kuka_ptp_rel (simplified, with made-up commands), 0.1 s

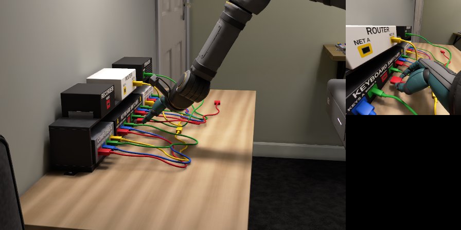R joints 22 67 14 86 51 -44 23, 622 -193 801, 71 -3 -70, 0 -100 3, 7, tips 14 27 104, 13 53 105, 6 38 53. Torso joints 581. Base. Camera 335 1009 1165, 17 -95 -28, -98 -17 -1

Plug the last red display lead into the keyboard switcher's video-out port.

PTP_REL {A1 -0.10, A2 0.35, A3 -0.01, A4 -0.61, A5 0.23, A6 0.14, A7 -0.31}
GRIP(0.0)
SET_thumb({thumb_x -0.5, thumb_y -2.5, thumb_z 1.0})
SET_index({index_x -0.5, index_y 3.0, index_z 1.0})
